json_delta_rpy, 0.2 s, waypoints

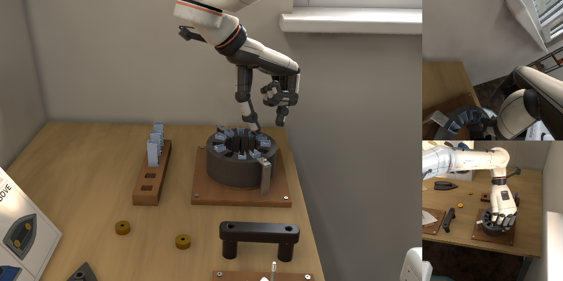R 358 -428 121, -13 17 -98, -90 -43 5, 24, tips 21 35 177, 21 98 179, 9 62 98, -14 58 89, -30 56 80. Base. Camera 551 370 518, -8 -87 -48, -100 8 1

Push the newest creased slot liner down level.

{"arm": {"position": {"x": -12.5, "y": -6.8, "z": -0.8}, "rotation": {"roll": -0.1, "pitch": 0.1, "yaw": 0.0}, "thumb": {"thumb_x": 0.2, "thumb_y": -1.1, "thumb_z": 0.0}, "index": {"index_x": -0.1, "index_y": -0.3, "index_z": -0.1}, "middle": {"middle_x": 0.0, "middle_y": 0.0, "middle_z": 3.0}, "ring": {"ring_x": 0.0, "ring_y": 0.0, "ring_z": 3.0}, "little": {"little_x": 0.0, "little_y": 0.0, "little_z": 2.0}}, "base": {"forward": 0.0, "left": 0.1, "turn_left": 0.0}}
